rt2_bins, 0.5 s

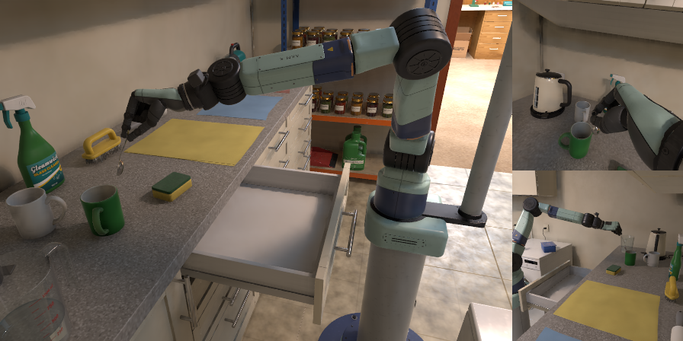R 607 407 380, 43 53 -73, 87 -4 49, 0, tips 15 40 124, 18 52 126, 6 45 63, -10 43 56, -22 42 50. Camera 114 999 673, 30 -83 -48, -95 -32 -4

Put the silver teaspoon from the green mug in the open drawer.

0 83 72 105 92 98 78 255 129 128 128 128 128 128 128 128 128 128 128 128 128 128 128
